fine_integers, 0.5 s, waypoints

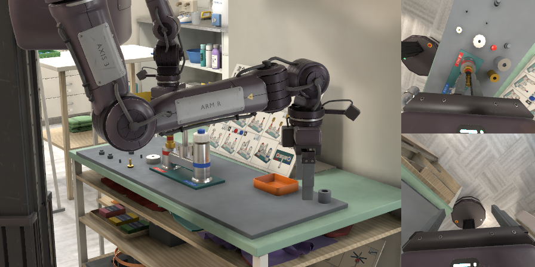R 477 -36 178, 0 0 -100, 0 -100 0, 110. L 160 564 142, 0 0 -100, 50 87 0, 11. Base. Camera 335 -1282 608, -5 97 -25, 100 4 -2
47710,-3642,17771,31396,4,-34,11000,15966,56449,14173,-8126,-30321,-32,1096,0,0,0

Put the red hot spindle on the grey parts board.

47659,-3637,17800,31407,3,-15,11000,15946,56476,14293,9413,-29928,21,0,4,-2,-10
